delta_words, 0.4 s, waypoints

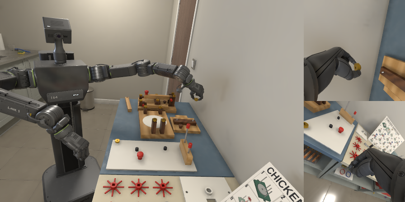R -235 507 531, 0 100 0, 99 0 -13, 0, tips 12 36 103, 20 42 105, 5 43 105, -9 35 51, -18 34 46. L 296 366 914, 19 82 53, -94 0 34, 10, tips 12 -24 104, 13 -56 105, 5 -38 53, -9 -35 47, -18 -35 43. Base. Camera 1469, 4 41 91, 100 -10 0

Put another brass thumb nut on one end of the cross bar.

R right 0t501503500i499498499m500499500r500500500l500500500 L right 38 down 60 away 78 ccw 7 close 10t501488497i502512496m500500500r500500500l500500500 B500500500
